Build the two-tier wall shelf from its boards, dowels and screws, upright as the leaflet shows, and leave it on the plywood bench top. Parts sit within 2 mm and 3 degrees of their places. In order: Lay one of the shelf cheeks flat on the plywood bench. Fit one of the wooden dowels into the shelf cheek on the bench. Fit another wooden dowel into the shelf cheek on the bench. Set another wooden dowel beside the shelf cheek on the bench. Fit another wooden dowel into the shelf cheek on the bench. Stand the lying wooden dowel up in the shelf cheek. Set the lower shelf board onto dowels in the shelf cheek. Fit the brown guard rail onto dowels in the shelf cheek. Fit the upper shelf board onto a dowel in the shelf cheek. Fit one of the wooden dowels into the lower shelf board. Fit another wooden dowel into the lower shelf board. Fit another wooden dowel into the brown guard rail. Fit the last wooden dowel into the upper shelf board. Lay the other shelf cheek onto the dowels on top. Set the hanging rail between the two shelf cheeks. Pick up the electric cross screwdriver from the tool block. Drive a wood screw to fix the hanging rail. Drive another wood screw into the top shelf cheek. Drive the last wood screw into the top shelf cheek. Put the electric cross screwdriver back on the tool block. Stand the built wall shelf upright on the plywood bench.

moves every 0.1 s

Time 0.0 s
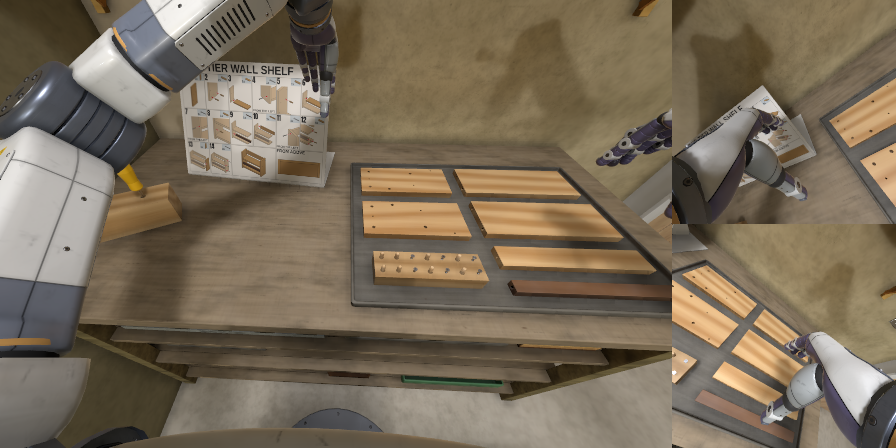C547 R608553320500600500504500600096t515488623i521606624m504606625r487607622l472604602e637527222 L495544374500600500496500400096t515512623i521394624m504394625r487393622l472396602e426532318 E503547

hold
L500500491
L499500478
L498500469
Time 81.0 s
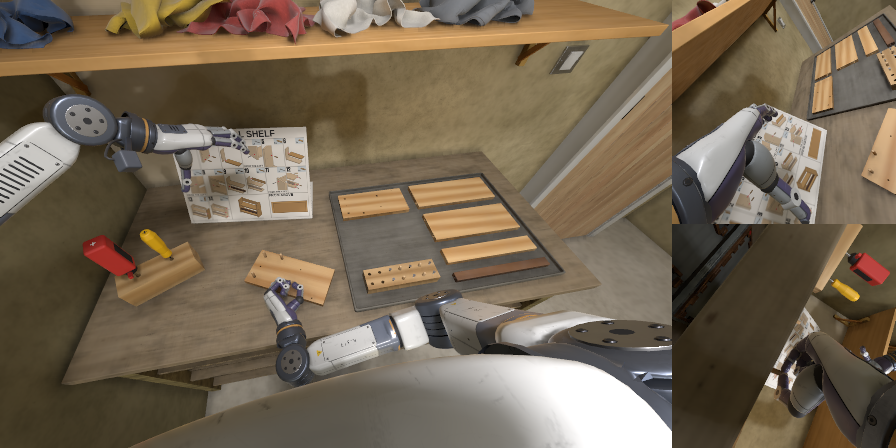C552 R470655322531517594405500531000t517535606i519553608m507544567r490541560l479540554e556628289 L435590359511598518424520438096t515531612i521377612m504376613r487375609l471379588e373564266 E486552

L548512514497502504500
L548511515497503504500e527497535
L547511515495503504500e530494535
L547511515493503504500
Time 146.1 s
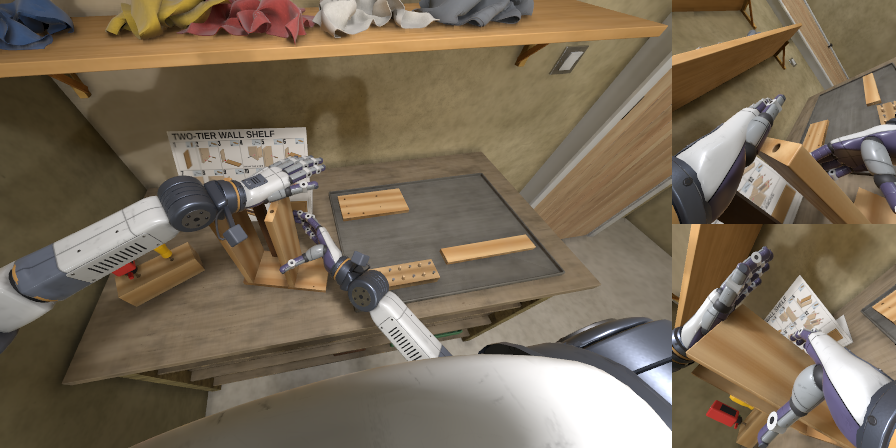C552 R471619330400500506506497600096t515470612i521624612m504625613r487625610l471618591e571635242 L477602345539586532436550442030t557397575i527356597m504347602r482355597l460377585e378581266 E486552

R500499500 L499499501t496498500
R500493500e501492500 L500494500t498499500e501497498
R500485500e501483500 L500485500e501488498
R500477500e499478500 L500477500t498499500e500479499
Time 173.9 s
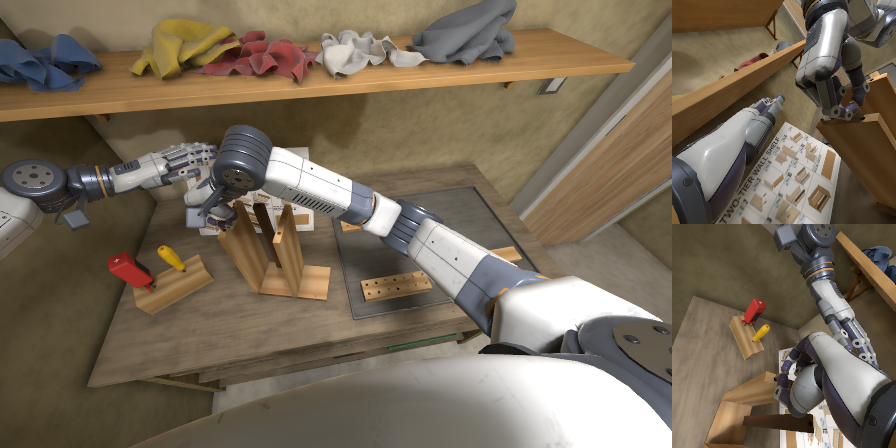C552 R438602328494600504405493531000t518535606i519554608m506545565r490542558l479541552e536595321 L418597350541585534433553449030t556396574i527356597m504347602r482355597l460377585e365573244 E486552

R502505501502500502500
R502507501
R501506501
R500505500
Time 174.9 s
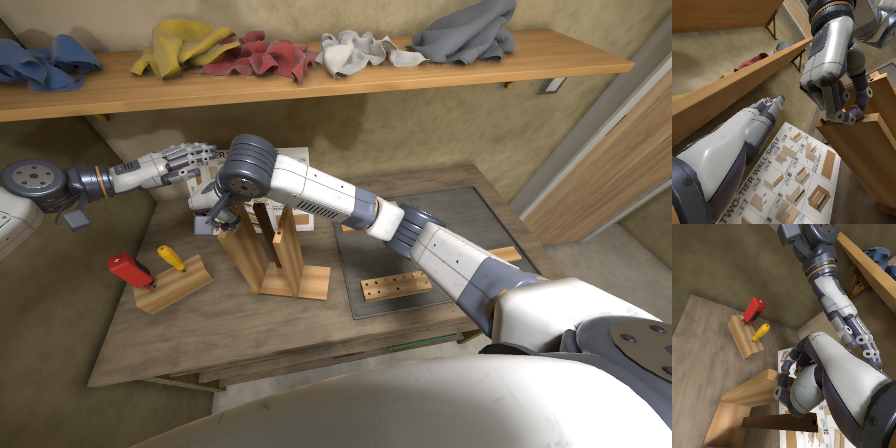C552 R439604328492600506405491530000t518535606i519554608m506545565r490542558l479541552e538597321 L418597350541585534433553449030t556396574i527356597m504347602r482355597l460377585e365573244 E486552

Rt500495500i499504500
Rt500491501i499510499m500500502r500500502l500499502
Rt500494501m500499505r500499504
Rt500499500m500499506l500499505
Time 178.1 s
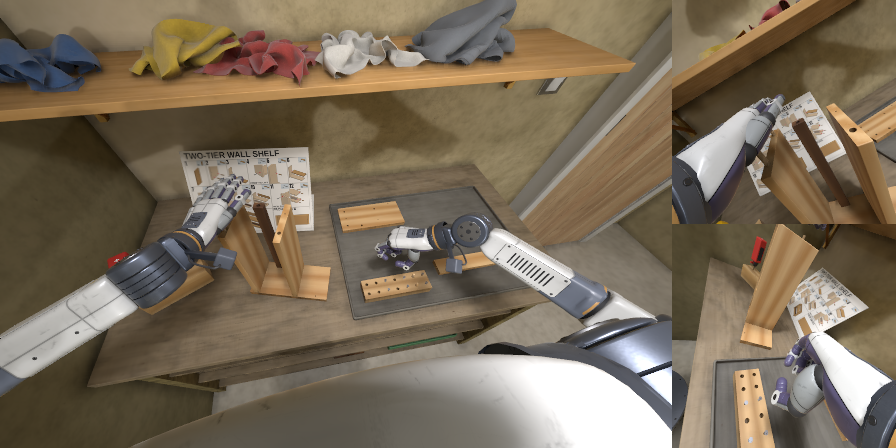C552 R539647330480598492411485543009t518530606i518565607m506544574r490540566l479539559e623598265 L445608334517587547503547412030t556396574i527356597m504347602r482355597l460377585e371591240 E486552

R540532495504508490500
R540531495503509489500
R538529495503509489500e507491479
R533527495502508490500
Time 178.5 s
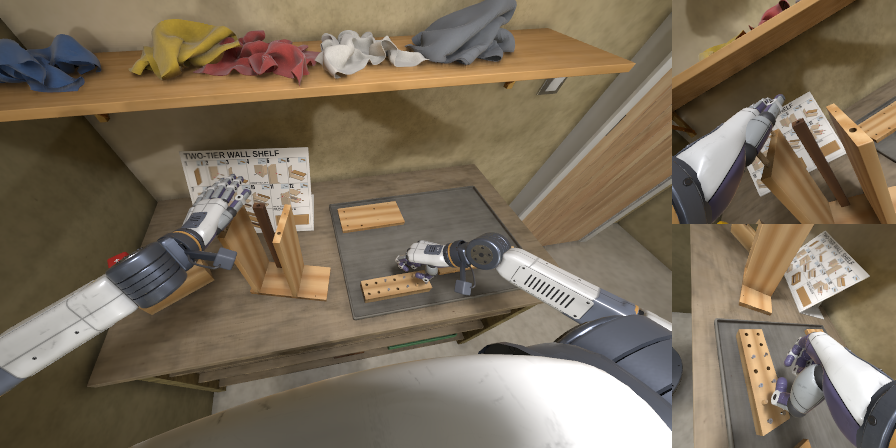C552 R556660328494600499415496553009t518530606i518565607m506544574r490540566l479539559e628593256 L445608334517587547503547412030t556396574i527356597m504347602r482355597l460377585e371591240 E486552

R526527496502506492500
R516526498501504495500
R508524499
R502513501
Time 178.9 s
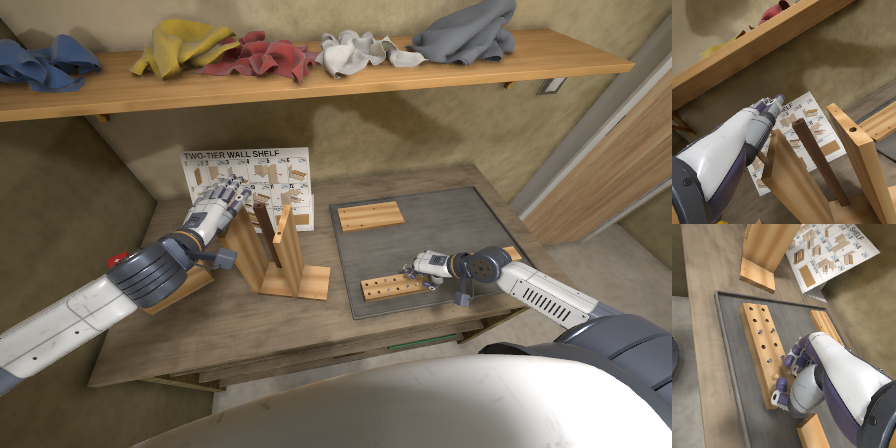C552 R562670328500600500418500557009t518530606i518565607m506544574r490540566l479539559e627595252 L445608334517587547503547412030t556396574i527356597m504347602r482355597l460377585e371591240 E486552

R500505500
hold
hold
hold
R500500500
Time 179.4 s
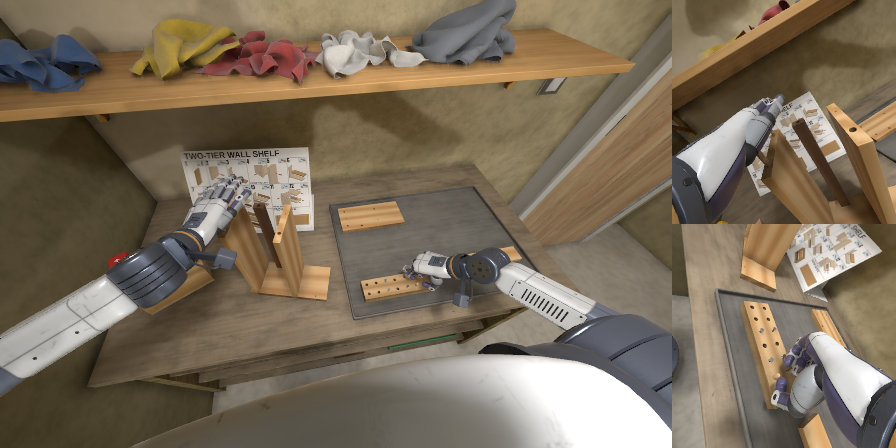C552 R562670327500600500418500557009t518530606i518565607m506544574r490540566l479539559e627595252 L445608334517587547503547412030t556396574i527356597m504347602r482355597l460377585e371591240 E486552

R500504500500501500500
R500508500
R500510500
R500509501
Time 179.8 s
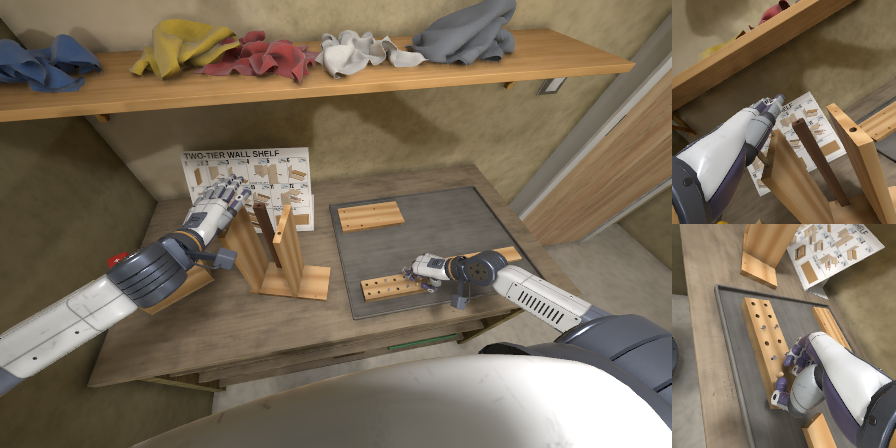C552 R562674327500600500418500558009t518530606i518565607m506544574r490540566l479539559e626597252 L445608334517587547503547412030t556396574i527356597m504347602r482355597l460377585e371591240 E486552

R499509500
R499509500
hold
Ri500500501
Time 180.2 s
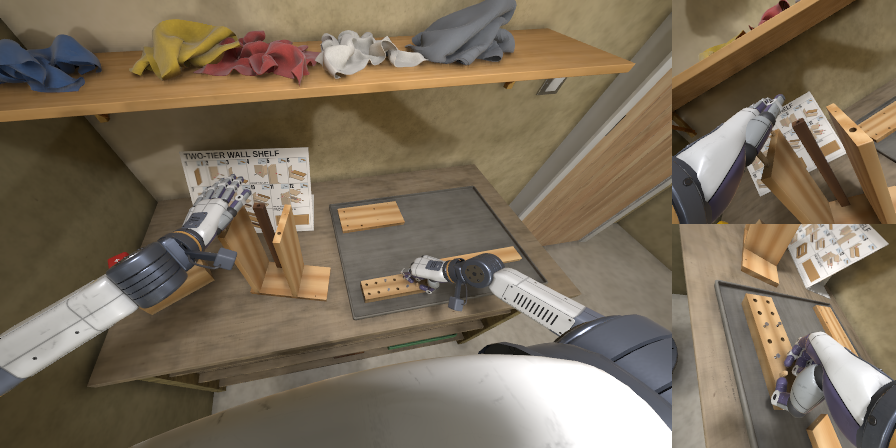C552 R562676328500600500418500558009t518530606i518564607m506544574r490540566l479539559e625599252 L445608334517587547503547412030t556396574i527356597m504347602r482355597l460377585e371591240 E486552

R500501500
hold
hold
hold
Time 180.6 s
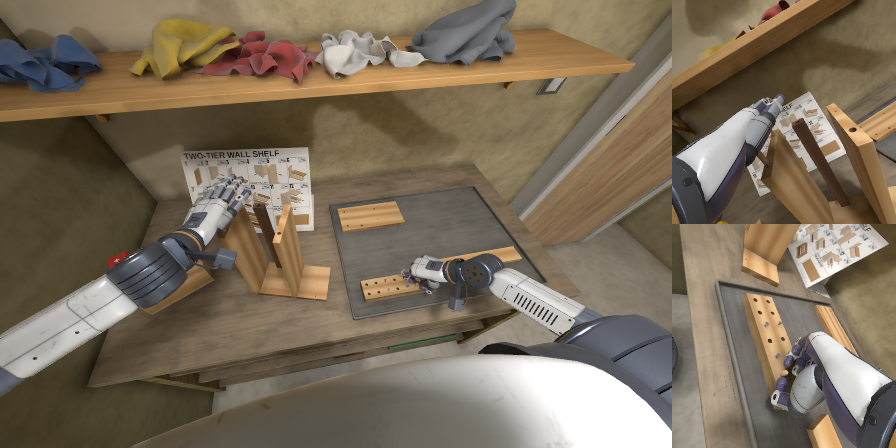C552 R562676328500600500418500558009t518530606i518564608m506544574r490540566l479539559e625599252 L445608334517587547503547412030t556396574i527356597m504347602r482355597l460377585e371591240 E486552

hold
hold
Rt499505500i500495500
hold
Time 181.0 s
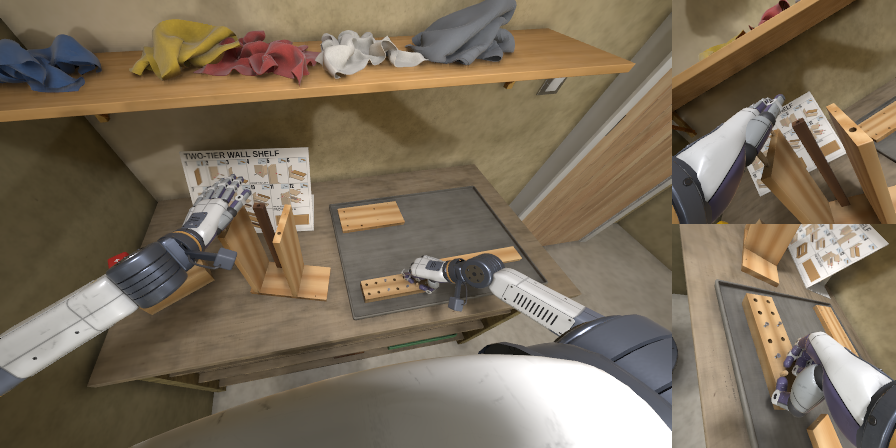C552 R562676328500600500418500558006t517532606i518562608m506544574r490540566l479539559e625599252 L445608334517587547503547412030t556396574i527356597m504347602r482355597l460377585e371591240 E486552

Rt500504500i501495500
Ri501495500
Rt501501500i501495500
Rt500497500i500495500
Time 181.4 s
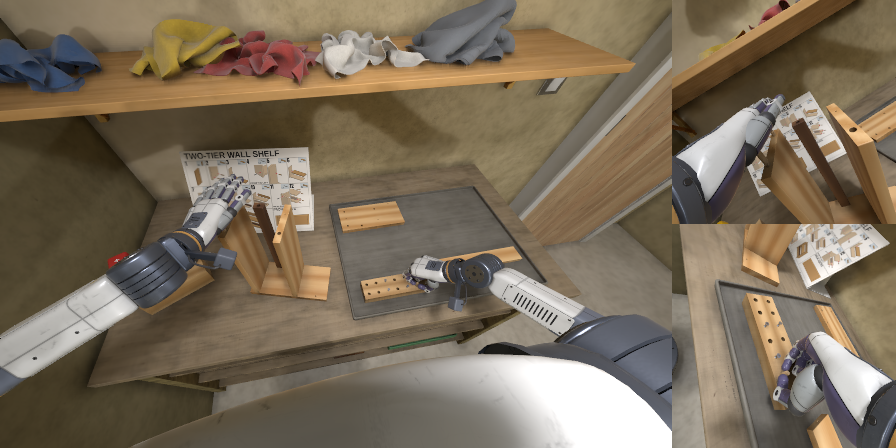C552 R562676327500600500418500558000t518535606i519555608m506544574r490540566l479539559e625599252 L445608334517587547503547412030t556396574i527356597m504347602r482355597l460377585e371591240 E486552

Ri500495499
Rt500501500i500498499
Rt501505499i501497498m500500497r500500497l500500498
hold
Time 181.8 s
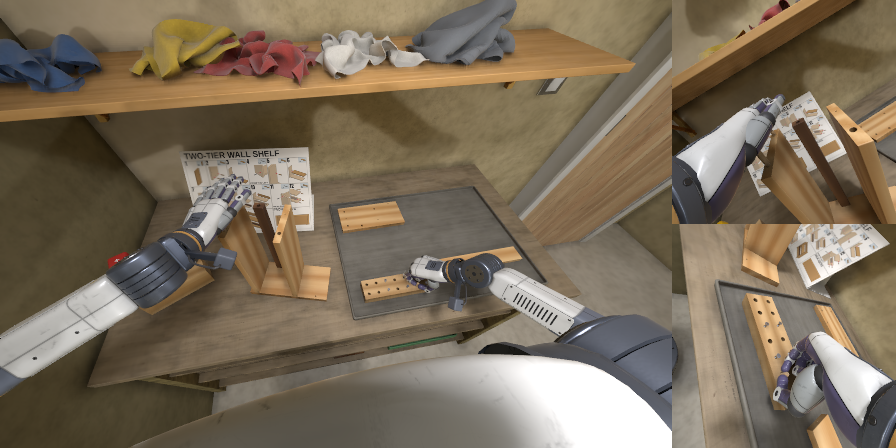C552 R562676328500600500418500558000t518534606i519554608m506544572r490540564l479539558e625599252 L445608334517587547503547412030t556396574i527356597m504347602r482355597l460377585e371591240 E486552

R500498500i501496498m500500497r500500497l501500497 L500502500
R500495500t500504499m500500497r500500497 L500507500
R500491500m500500497l501501498 L500512500
R500489499m500500497r500500497l500500498 L500514500
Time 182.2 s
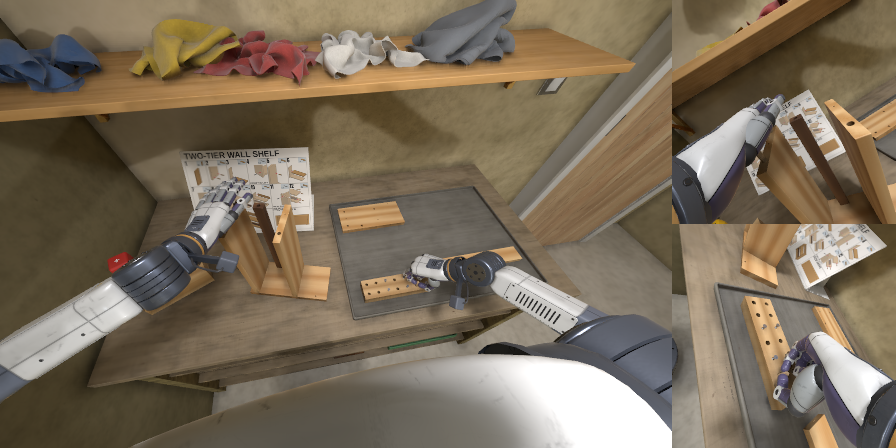C552 R562674328500600500418500558000t518535606i519554608m506544568r490540561l479539555e625598252 L445612334517587547503547412030t556396574i527356597m504347602r482355597l460377585e372592239 E486552

R500486499m500500497l500500498 L500515500
R500483500 L500513500
R500480501m500501498r500501498l500501499 L500514500
R498478500 L500516500
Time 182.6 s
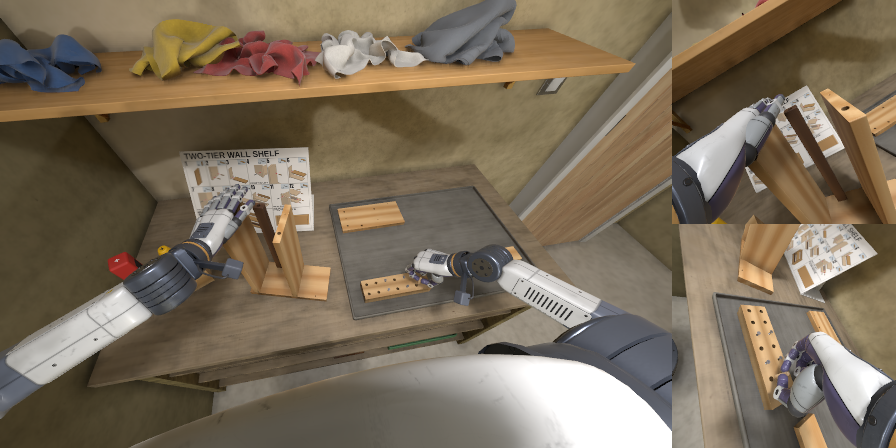C552 R562666328500600500418500558000t518535606i519554608m506544565r490541559l479540553e628594253 L445617335517586547503547412030t556396574i527356597m504347602r482355597l460377585e372594238 E486552

R489474503499498500500 L500521500
R475471508497496501500m500500499r499501499l500501499 L500527500
R463470513496494502500 L500532500e505510494
R458471515495494503500 L499534501
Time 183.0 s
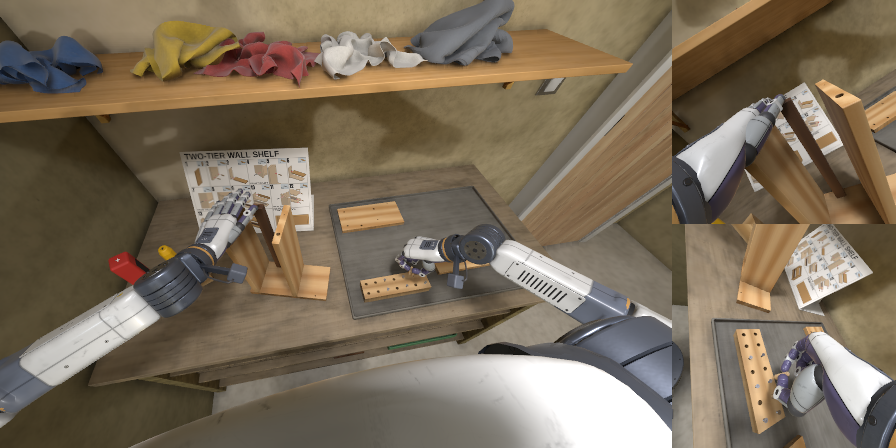C552 R550655331498600496415500553000t518535606i519554608m506545564r490542558l478541552e627594261 L445621335516586548502548412031t556396574i527356597m504345599r482355597l460377585e373596238 E486552

R458471516495494502500 L499537500
R458470517496495502500 L499539500m500503505
R510510499501502499500 L498502503500500500500m500505508
Lm500508511
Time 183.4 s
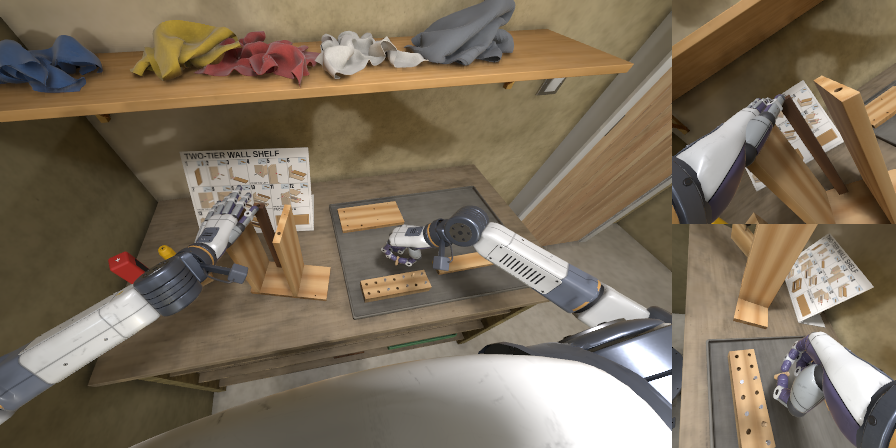C552 R546652332498600493414502551000t518535606i519553608m506545564r490542557l478541552e623598269 L445620335514588546499547412032t556396574i527356597m505341595r482355597l460377585e374595238 E486552

Lm499508511
Lm500505506
Lm502506507
R492494503499499501500 L502497499499500499500m503506507
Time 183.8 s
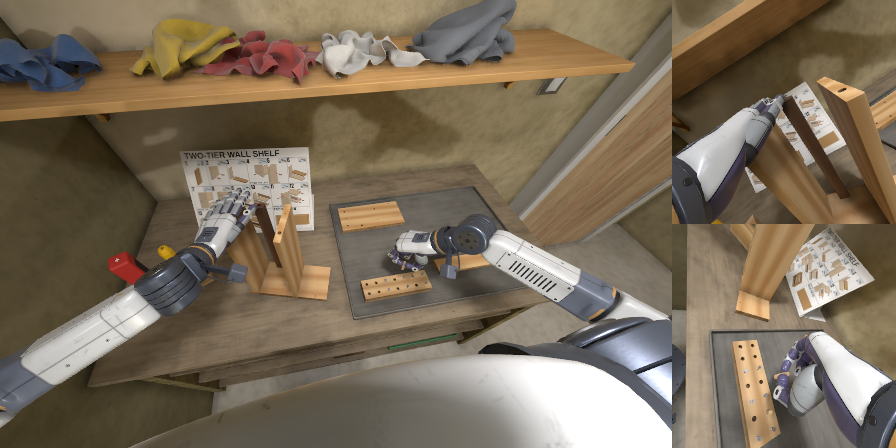C552 R547652332498600494414501551000t518535606i519553608m506545564r490542557l478541552e626595265 L445621336515586548501548412029t556396574i527356597m502347602r482355597l460377585e374596237 E486552

R473479510497496502500 L503479498498500497500m503506506
R458465516496494502500 L500464499498503497500m504504504
R457462517497494502500 L490463505500509499500m501499499e482464501
R460464515498496501500 L481471510502516501500m500496496
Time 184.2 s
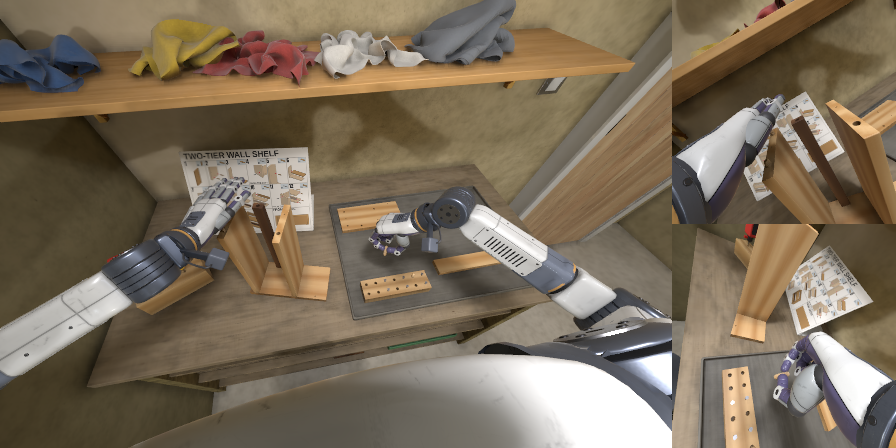C552 R531639337495599490411501545000t518535607i519553608m506545564r490542557l478541552e617602277 L443609336521587545495547412028t556396574i527356597m505350606r482355597l460377585e369588238 E486552

R462464513498497501500 L476482512503519502500m499496496
R465465511499497501500 L477489512504519502500m499497497
R469468510 L479492512504517502500
R473472510500499500500 L481493511503516502500
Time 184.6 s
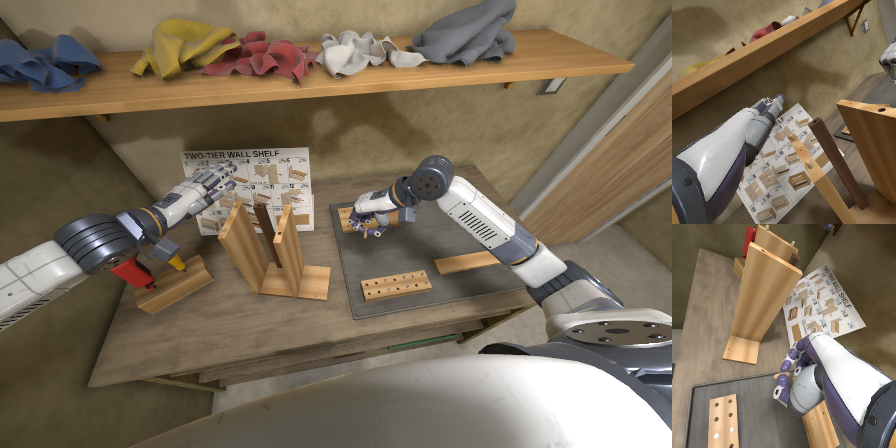C552 R517625342495599489409500542000t518535607i519553608m506545564r490542557l478541552e605605292 L435604341529586542471550419030t556396574i527356597m504346602r482355597l460377585e364573235 E486552

R477477508500499500500 L485495509502513502500
R482483505 L488495507502509501500e496472505
R485487503501499500500 L490498505502508500500e498479505
R487488503 L491497505502507501500e499486504
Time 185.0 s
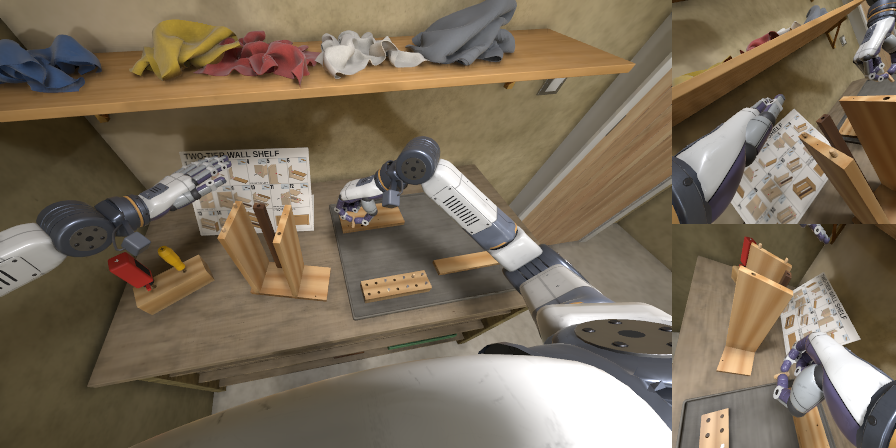C552 R510618344496599489409501541000t518535607i519553608m506545564r490542557l478541552e597605301 L430603344534585540459552425030t556396574i527356597m504346602r482355597l460377585e362562237 E486552

R486488503 L491498505501506501500
R484487504501500500500 L491497506501508501500
R474481505502499500500 L486496509502512502500
R465475506503498500500e464496525 L481494512503517502500
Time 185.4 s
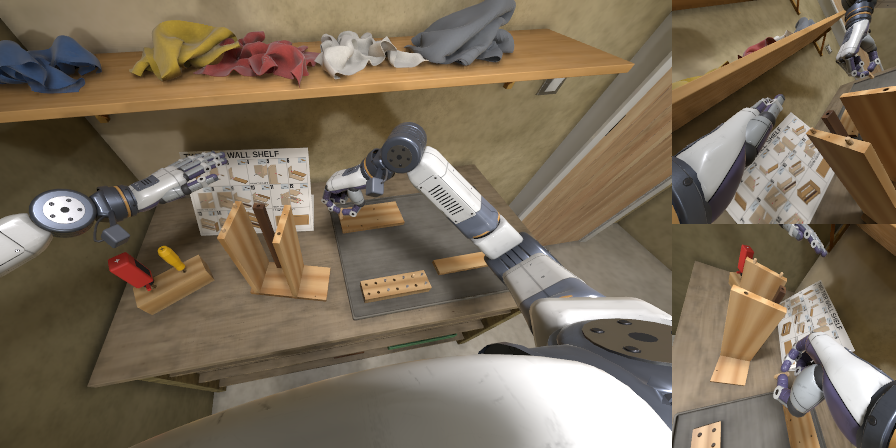C552 R501611346496600491408500540000t518535607i519553608m506545564r490542557l478541552e589604307 L425601347537585537448552433030t556396574i527356597m504346602r482355597l460377585e362565238 E486552

R457473505503498500500 L478492513504519502500
R454475504504498500500 L479492512504519502500
R452479502504498501500 L487495508503512501500
R452482501504498501500 L495498503
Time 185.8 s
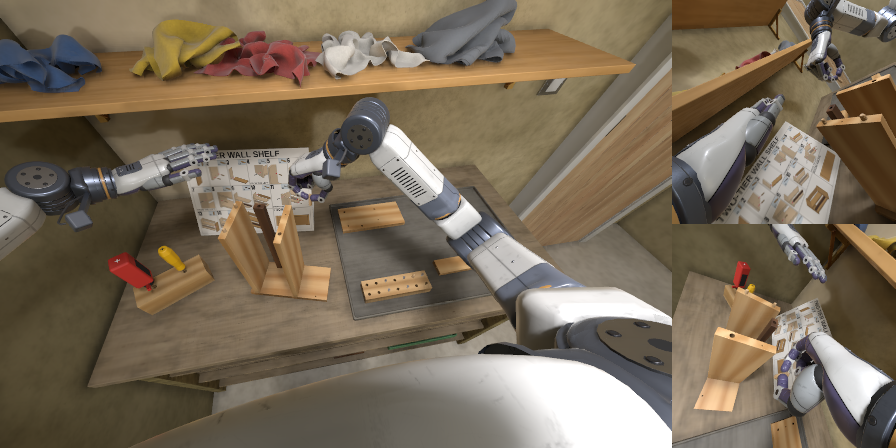C552 R482601347496600496407498537000t518535607i519553608m506545564r490542557l478541552e572601317 L418598350543584533434554448030t556396574i527356597m504346602r482355597l460377585e365571244 E486552

R451485499505497501500
R452489497505497501500 L500500499500500501500
R455493497504497502500
R461495498503498502500
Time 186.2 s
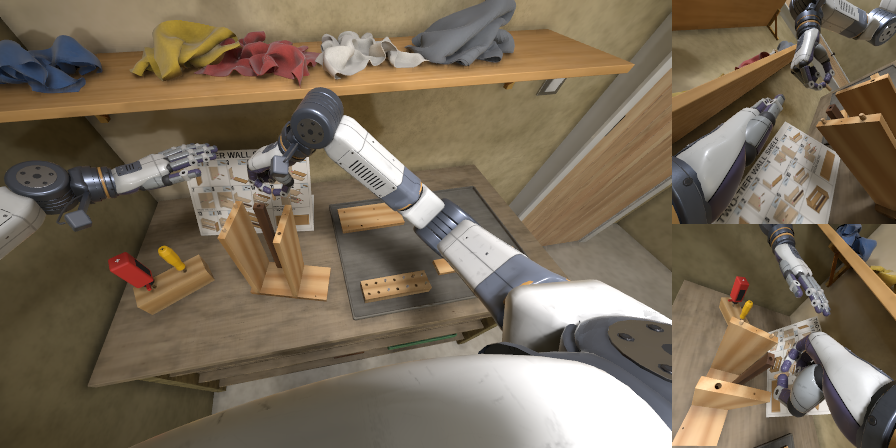C552 R463597347494600501406494533000t518535607i519553608m506545564r490542557l478541552e555597323 L418598351543584533434554448030t556396574i527356597m504346602r482355597l460377585e365571245 E486552

R470499499503498501500e481492505
R478503499e491490506
R488509499501499501500e499495503
R495513499
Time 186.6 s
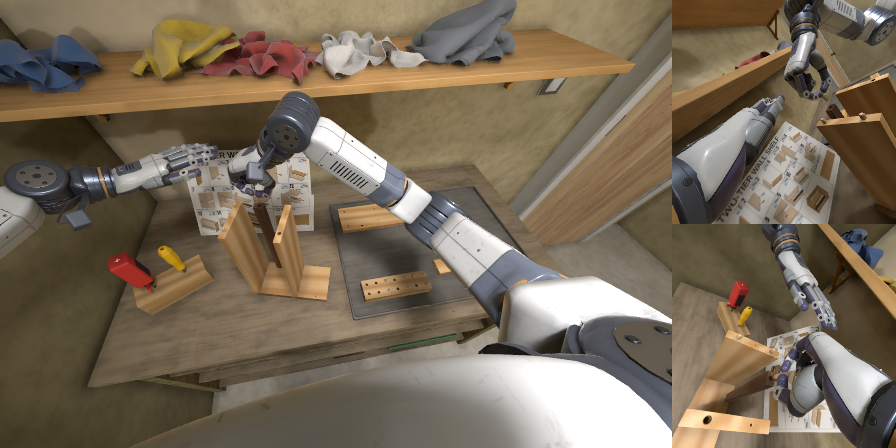C552 R454599347494600504405493531000t518535607i519553608m506545564r490542557l478541552e550593324 L418598351542584533434554448030t556396574i527356597m504346602r482355597l460377585e365571245 E486552

R499510499
R500504500
L500500500
R500500500
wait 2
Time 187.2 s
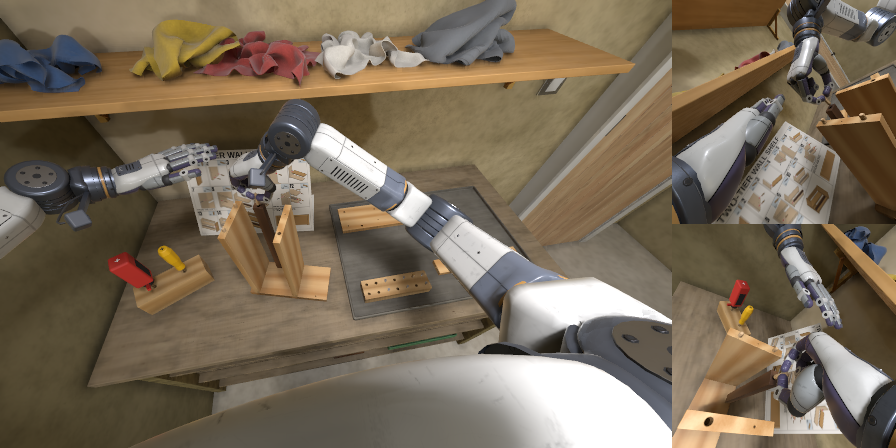C552 R454601346493600504405493531000t518535607i519553608m506545564r490542557l478541552e550595324 L418598351542584533434554448030t556396574i527356597m504346602r482355597l460377585e365571245 E486552

hold
R500501500504500499500
R499501499508500498500
R499501499510500498500
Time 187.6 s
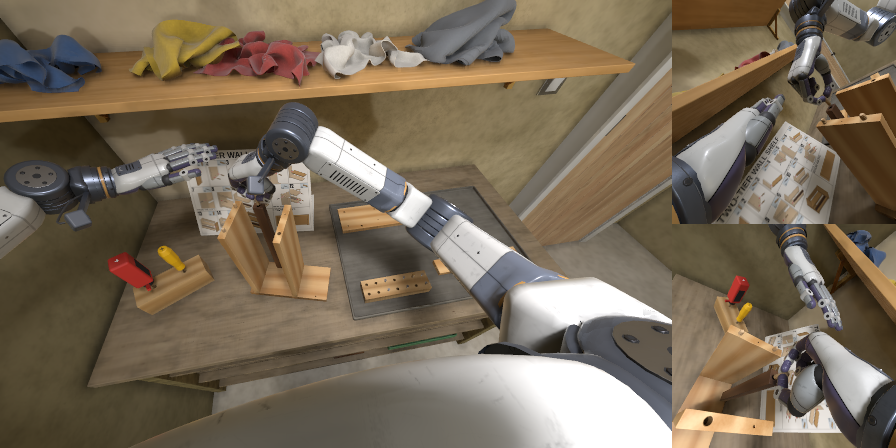C552 R454601347495599511405492530000t518535607i519553608m506545564r490542557l478541552e551595324 L418598351542584533434554448030t556396574i527356597m504346602r482355597l460377585e365571245 E486552

R499501498510500499500
R499501499509500499500
R499501499508500498500
R499501500506500498500
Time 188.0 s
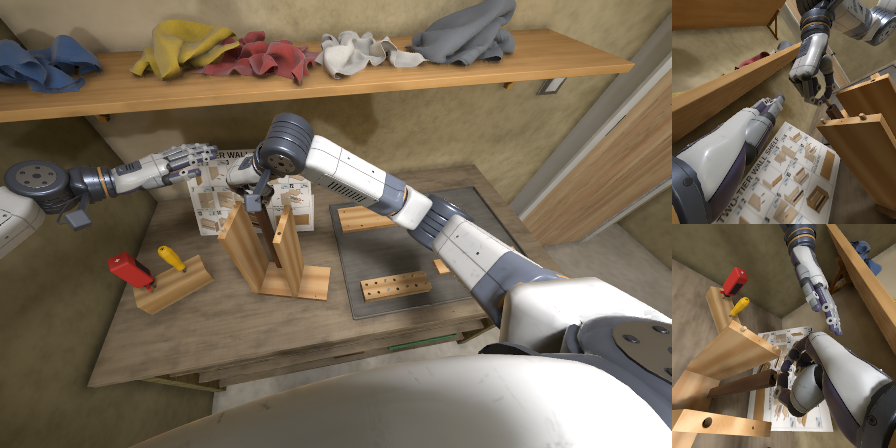C552 R454601347497597523405490529000t518535607i519553608m506545564r490542557l478541552e551595324 L418598351542584533434554448030t556396574i527356597m504346602r482355597l460377585e365571245 E486552

hold
hold
hold
R500502500
R500505500
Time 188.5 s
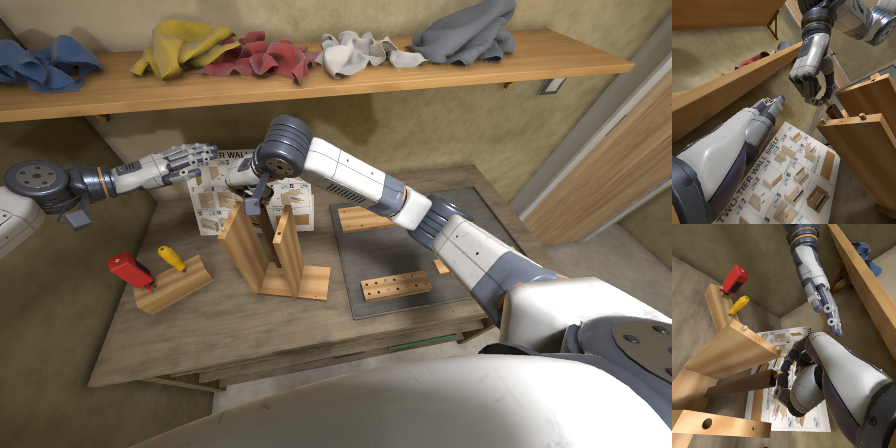C552 R454602347497597524405490529000t518535607i519553608m506545564r490542557l478541552e551595324 L418598351542584533434554448030t556396574i527356597m504346602r482355597l460377585e365571245 E486552

R500507500
R500506501
hold
hold
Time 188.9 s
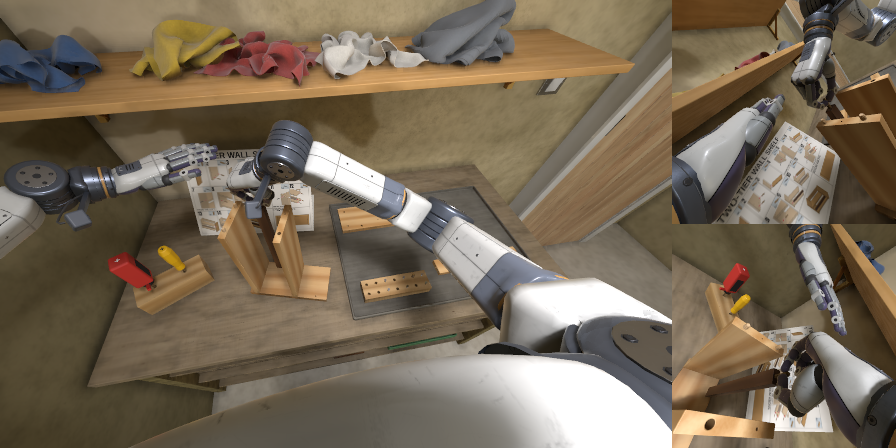C552 R454604347497597524405490529000t518535607i519553608m506545564r490542557l478541552e551595323 L418598351542584533434554448030t556396574i527356597m504346602r482355597l460377585e365571245 E486552

R500502500
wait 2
Rt500502499i500498499
Rt500501500i500499500
Rt500498500i500502500
Rt500495501i500505500
